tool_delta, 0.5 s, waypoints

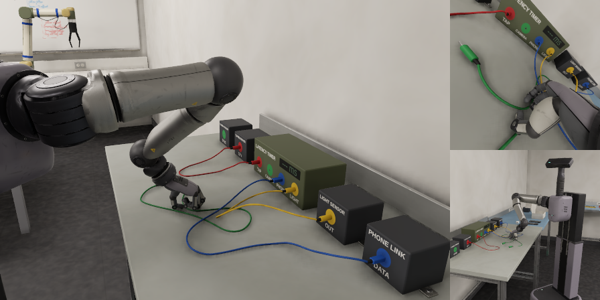R -102 475 861, -1 99 12, 100 0 2, 11, tips 14 22 90, 15 55 91, 5 37 62, -8 34 55. Base. Camera 1292, 0 33 94, 100 1 0

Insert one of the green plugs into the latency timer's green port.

R517500469500503498498t500502500i499501500m500500500r500500501
